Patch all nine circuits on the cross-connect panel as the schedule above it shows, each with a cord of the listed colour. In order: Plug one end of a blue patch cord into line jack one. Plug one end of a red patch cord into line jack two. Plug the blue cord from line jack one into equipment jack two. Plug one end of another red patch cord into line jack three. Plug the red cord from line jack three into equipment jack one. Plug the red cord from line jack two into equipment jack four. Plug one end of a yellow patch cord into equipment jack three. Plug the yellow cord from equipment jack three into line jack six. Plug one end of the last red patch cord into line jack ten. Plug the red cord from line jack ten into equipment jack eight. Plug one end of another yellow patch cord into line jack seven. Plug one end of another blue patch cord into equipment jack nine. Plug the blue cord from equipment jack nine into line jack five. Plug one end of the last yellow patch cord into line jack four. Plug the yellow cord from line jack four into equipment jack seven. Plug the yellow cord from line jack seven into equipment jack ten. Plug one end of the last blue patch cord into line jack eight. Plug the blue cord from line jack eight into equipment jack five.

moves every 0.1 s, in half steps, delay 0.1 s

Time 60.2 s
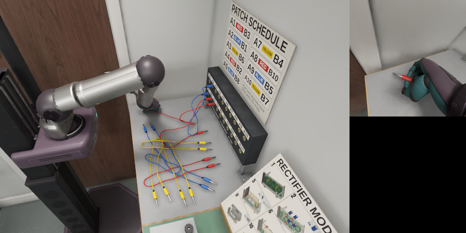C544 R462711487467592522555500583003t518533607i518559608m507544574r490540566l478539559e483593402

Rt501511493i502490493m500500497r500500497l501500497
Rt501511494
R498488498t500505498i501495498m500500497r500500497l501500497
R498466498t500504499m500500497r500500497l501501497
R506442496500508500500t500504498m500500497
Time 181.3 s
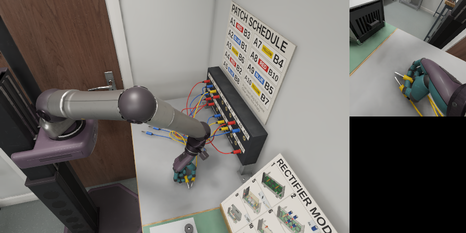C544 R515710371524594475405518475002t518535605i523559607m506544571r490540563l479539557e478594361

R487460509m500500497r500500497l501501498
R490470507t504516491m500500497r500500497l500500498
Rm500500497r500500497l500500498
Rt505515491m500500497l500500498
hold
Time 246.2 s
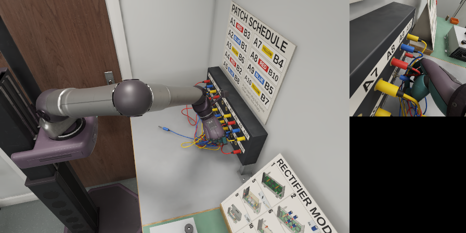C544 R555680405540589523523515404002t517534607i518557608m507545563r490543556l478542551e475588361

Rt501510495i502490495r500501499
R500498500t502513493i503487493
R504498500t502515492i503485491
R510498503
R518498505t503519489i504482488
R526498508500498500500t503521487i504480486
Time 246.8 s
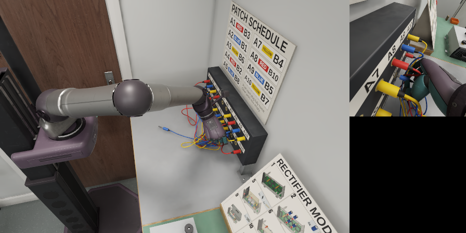C544 R556680405540589523523515404002t517534607i519557609m507545563r490544555l478542550e476589362

R530496508t504524484i505477483
R535494510t505526481i506475480
R537494510t506528479i507473478
R533492510t506529478i507472476
R530492508
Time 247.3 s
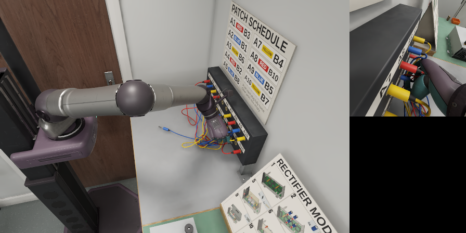C544 R560680406540589523522515404001t516535606i518558609m507545563r490544555l478542550e477591364

R522494505500498500500
R508498500500498498500
R500500496500498498500
R494502496500498498500e495500488
R494502496500498498500
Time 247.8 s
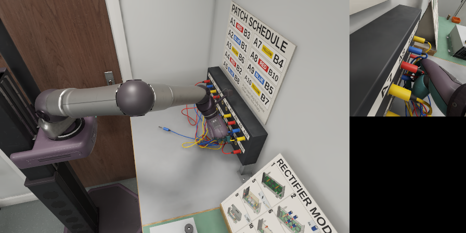C544 R560680407542587524522516404000t514537606i518559609m507545563r490544555l478542550e477590364

hold
hold
hold
hold
R498498496t507526481i507473478m500500501r500499501l500500501
Rt504514491i503484488m500499505r500498504l501498502
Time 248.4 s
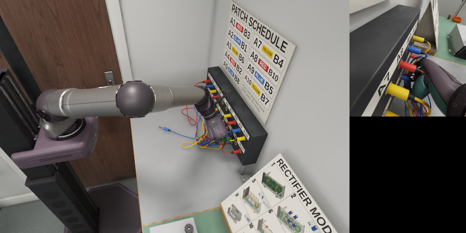C544 R560680406543587524523516404000t515536606i518559609m507545563r490543555l478542550e477590363

R500496496t503500499i501499496m500499506r500497508l501497505
R496492496t502494502i499505499m500498508r500498505l501498508
R480482493t502493502i499506499m500500506
R455474487i498506500m500500505r500500502
R423460481t500498499i499504500
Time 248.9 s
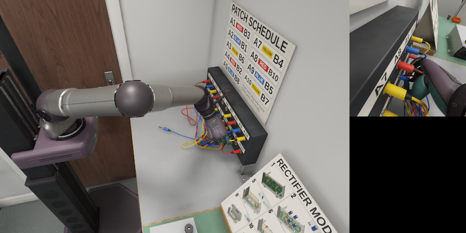C544 R558679406543587524523515404008t518530607i518563608m507543572r490540562l479539559e476590362

R395448476t500501499i499502500r500500502
R385446475i500499500r500500502e438430456
R389450477r500500502e438436460
R407460482500496502500i500498500
R424470490498490502500
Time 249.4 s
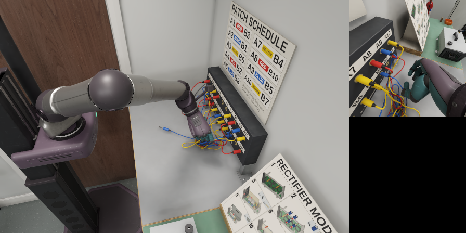C544 R538669401543587524523515404009t518530607i518565607m507543574r490540565l479539559e466576354

R438482500498478502500
R447492511498464502500
R449504523496448502500
R450510533496434500500e464490468
R451516541494424500500e466498464
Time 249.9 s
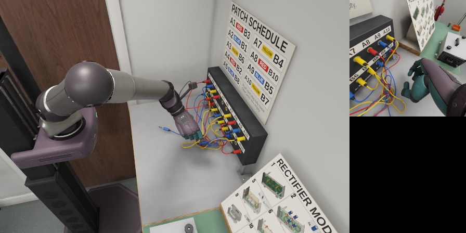C544 R525667403536588531544514411008t518530607i518564608m507543574r490540566l479539559e456569349

R455518545494420498500
R457522546494418498500
R459522546496418498500
R463522546496416498500e482512471
R465522546496416496500
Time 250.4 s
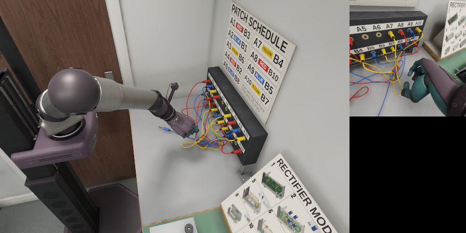C544 R516672412515589543586510450008t518530607i518564608m507543574r490540566l479539559e450569342

R467524544496418496500
R467524544496418496500
R467522544496418496500
R467522546498418494500
R467524548500418494500
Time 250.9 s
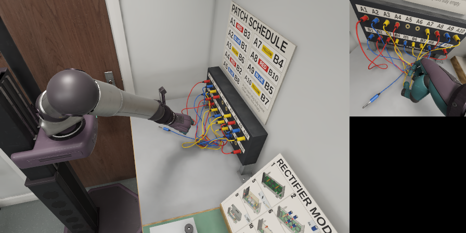C544 R508677422491591541600507507008t518530607i518564608m507543574r490540566l479539559e450569342

R467526548500418494500
R467528550500418494500
R465530552500418494500
R465534552500420494500
R467538550500424496500e559526560
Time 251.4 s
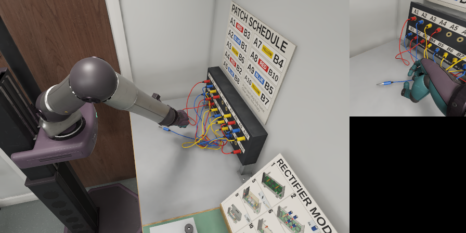C544 R501683432473591531579502562008t518530607i518564608m507543574r490540566l479539559e458568352

R471540546500434496500e557534553
R478542541502446496500e551538547
R484546531502462498500e546544533
R488552525502474498500
R493558520
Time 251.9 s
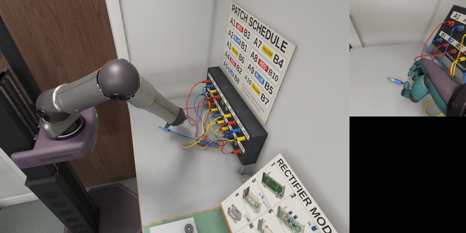C544 R496692440465592518547500588008t518530607i518564608m507543574r490540566l479539559e469575363

R495558518
R495542512
hold
hold
hold
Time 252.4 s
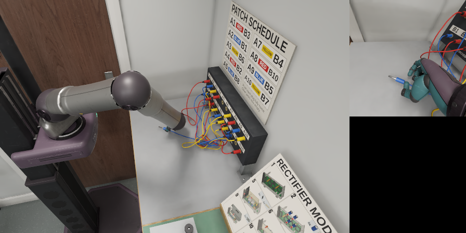C544 R495701443465592517543500590008t518530607i518564608m507543574r490540566l479539559e475584364

hold
R494510502
R488524505
R484532507
R481534509
R484532507
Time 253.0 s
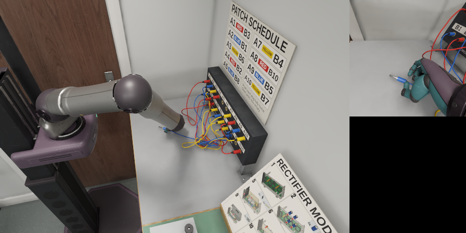C544 R494704444465592517543500590008t518530607i518564608m507543574r490540566l479539559e476587363

R488530505
R494524502
R496518502
hold
hold
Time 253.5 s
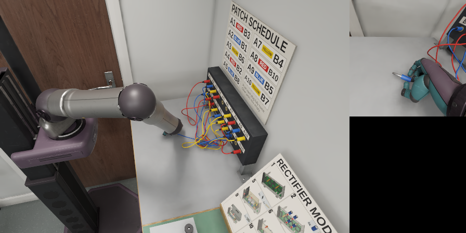C544 R492710445465592517543500590008t518530607i518564608m507543574r490540566l479539559e478593363

hold
Rt500504500i501495500
hold
Ri501495500
Rt499503500i500495500
Rt500501499i500498499
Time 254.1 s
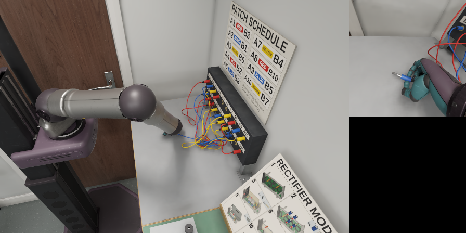C544 R492711445465592517543500590004t518533606i519560608m507543574r490540566l479539559e478593363

Rt500507496i501493496m500500498r500500498l500500498
Rt501514492i503488491m500500497r500500497
Rt501511494i502490494m500500497l501500497
R498496498t501507497i501493497m500500497r500500497
R498476494t501506498i500493498m500500497r500500497l501501498
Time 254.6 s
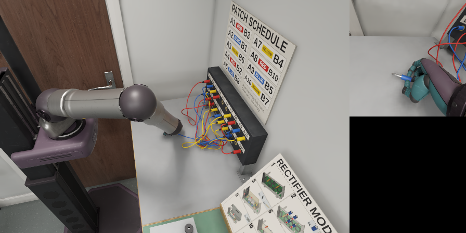C544 R492711445465592517543500590001t518534605i520557606m507543571r490540563l479539557e478594363

R501452488m500500497l500500498
R503422480m500500497r500500497l500500498
R504402474
R503400476498502500500i501493496m500500497r500501497l500501498
R505410480498508502500
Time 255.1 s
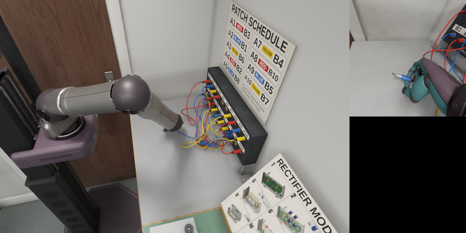C544 R492700442465592517543499590001t518534606i518558608m507543567r491540559l479540554e474584362

R511426485498520502500
R519436485498534502500m500501498r499501499l500501498
R529440488498552502500
R537442488498564502500
R543446488496572502500m500501499r500501499
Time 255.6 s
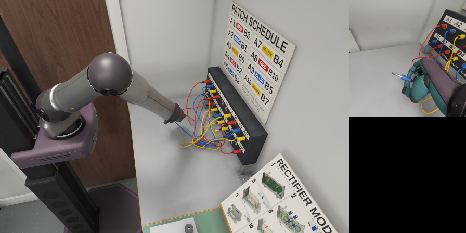C544 R496684439468592522558501581002t518534606i518558608m507544563r490541557l478541551e464569361

R545450489496576502500
R543454490496576504500
R541458490498576504500
R541460492498576504500t501507497i502492495r500501500
R540462494498578504500t500506497e480468537
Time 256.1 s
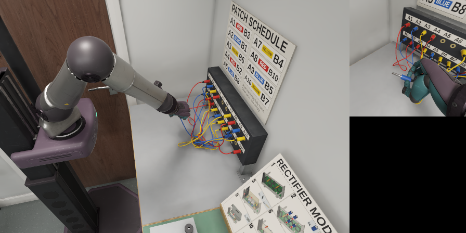C544 R506674438481592533592505540002t518534606i518558608m507545563r490542556l478542551e456559362

R538464494498578504500i501493496e485468547
R538466494498578504500t500508496i501491495e489470555
R538464494498576504500t501510496i502490494e492474560
R538464494500576504500t501511495i502488493
R538466494500576506500t502513494i503487492
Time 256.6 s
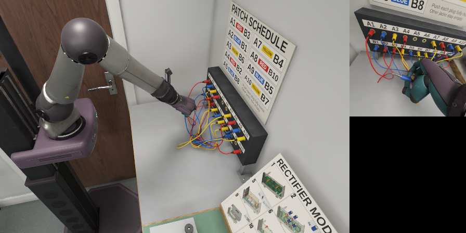C544 R515667437498592538599508485002t518534606i519557607m507545563r490543556l478542551e452553371

R540466494500576506500t502511494i502488493
R540468496500576506500t502513493i502487492
R542468498502576504500t502515492i503486491
R544468499502578504500i503485491
R546470499504576504500t502517491i502484490
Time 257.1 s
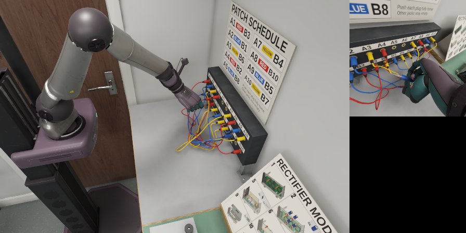C544 R525660436516592535575512435002t518535606i520557607m507545563r490543556l478542551e454552381

R548476499502572504500
R546486499502568502500
R542496498502556502500
R536508500502544500500
R530522500502528500500
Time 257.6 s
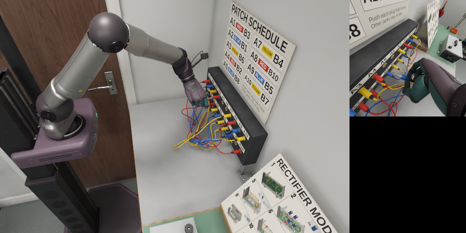C544 R536656436529592525534515407001t517535606i519557607m507545563r490543556l478542551e462558390

R524532501500516500500
R516528501
hold
hold
hold
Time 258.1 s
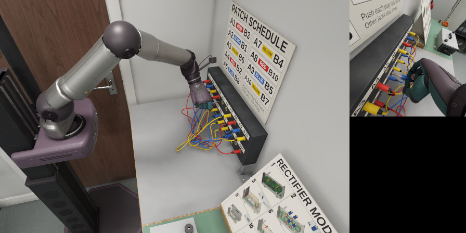C544 R541661436532592521521515403001t517535606i519557607m507545563r490543556l478542551e467564394

hold
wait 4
R504498498500504504500
R510498499500508508500
R516500501499510510500
R518500501499510510500
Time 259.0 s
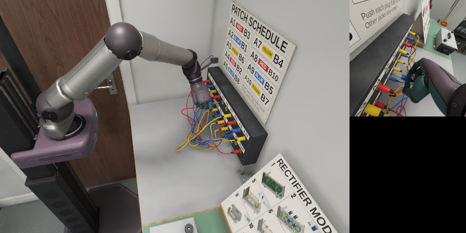C544 R542661436530593520518515403001t517535606i519557607m507545563r490543556l478542551e468565395

R516500501500506508500
R514498501t503512494i503488492r499500499
R512498501t503508497i502492496m500500499
R514496501t502507497
R518496503
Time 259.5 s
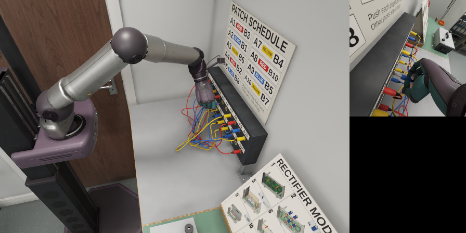C544 R545661437526595519514516402002t518534606i519557608m507545562r490543556l478542551e471569396

R522494503m500500501
R516496503
hold
Rt502509496i501490494
Rt502511495i501488493
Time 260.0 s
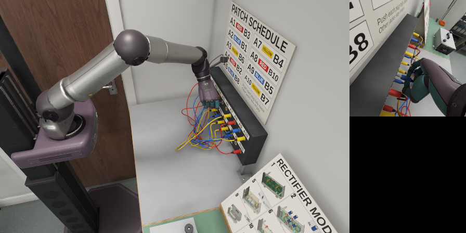C544 R548661438526595519514516402002t518534606i520557608m507545563r489543556l478542551e472571397

Rt502513494i501487492
Rt502515493i501486491
R502496498t503522487i502479484r500500501l500500501
R504496500t504528480i504474477
R510496501
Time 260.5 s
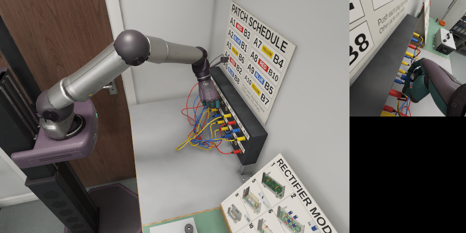C544 R549661438526595519514516402001t518535606i520557608m507545563r490543556l478542551e472571398

R518496501t505529479i506474477r500500499
R526496502t506528480l500500499
R530496504
R534494506
R536494506
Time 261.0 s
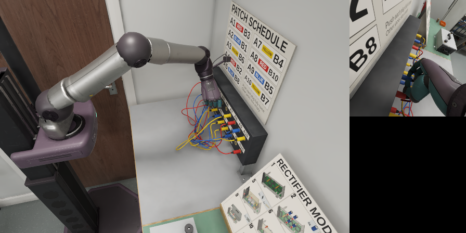C544 R552661439526595519514516402000t517536606i518557608m507545563r490543556l478542551e474573399

R532492504500500498500t506528479i507473478r500501500
R530492504
R520494501500500494500
R504496496501500488500
R494498494503502482500t509526481
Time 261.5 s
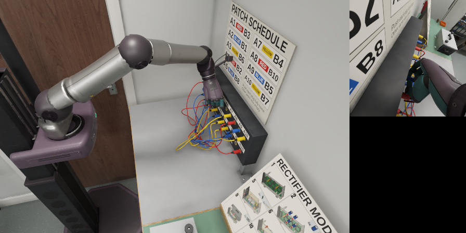C544 R554661439527594519514515402000t512538605i518559608m507545563r490543556l478542551e475576400

R490498491503502480500
R490498491503502484500
R492498494
R492498494
R494498494500500498500
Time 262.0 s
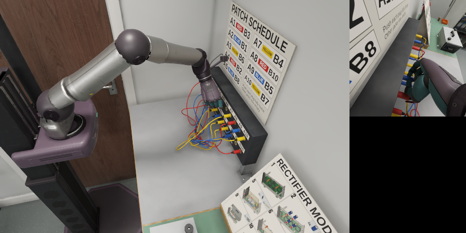C544 R554661439538591520514516402000t513537605i518558608m507545563r490543556l478542551e473571399

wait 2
Rt506521486i505477484
R496496494t502508496i502491496
R498494494t500499500i500501500
R498492494t500497500i499503500
R490474493t500496499i499505499
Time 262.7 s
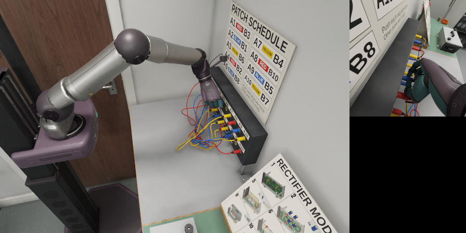C544 R554660439538590520514515402002t513535606i519558609m507545563r490543556l478542551e472571399

R477456491500498500500t502495500i499505499m500499505r500498503l501499504
R455442487498490500500t503496500m500499506r500496505l501499503
R435442484494480502500t503499501i500501500m500500506r500499505l501498505
R413456479490466503500m500500506r500500503l500499502
R395472476486452505500m500499505r500500502l500500502
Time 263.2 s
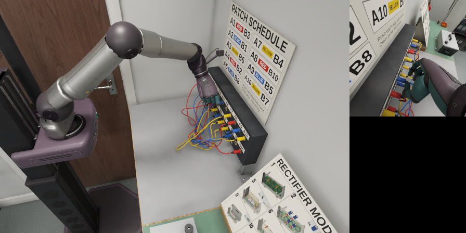C544 R548652437537591520519514403010t516530606i518564608m507544569r490540560l478540554e467563395

R380490471482438505500t501500500r500500502l500500502
R370500468480432503500m500500502r500500502
R370504470482436503500r500500502l501500502
R377502473484448501500r500500502l501500502
R397496478490466501500r500500502
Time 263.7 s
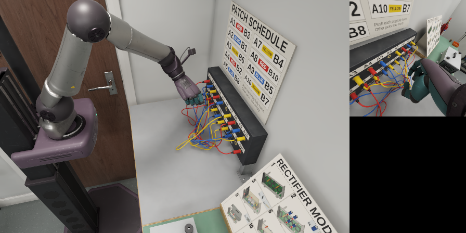C544 R524650431526594522556504417009t517530606i518564608m507544574r490541564l478540558e449547387

R421492483494482502500
R453494489
R476496493
hold
hold
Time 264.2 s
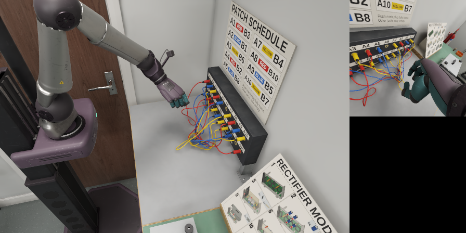C544 R509649428523595521568500427009t517530606i518564608m507544574r490541565l479539559e436540386

hold
hold
hold
hold
hold
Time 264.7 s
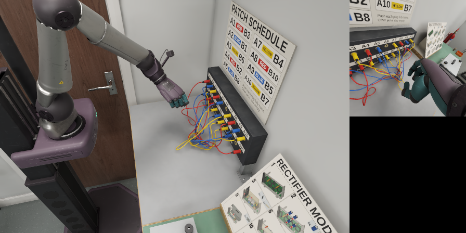C544 R508649428522595521568500427009t517530606i518564608m507544574r490541565l479539559e436540385

hold
hold
hold
hold
hold
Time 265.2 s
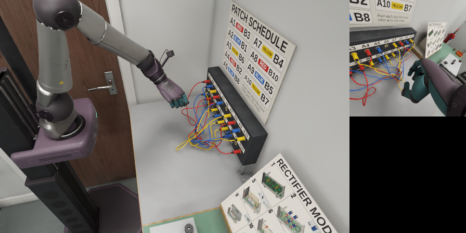C544 R509649428522595521568500427009t517530606i518564608m507544574r490541565l479539559e436540385

done
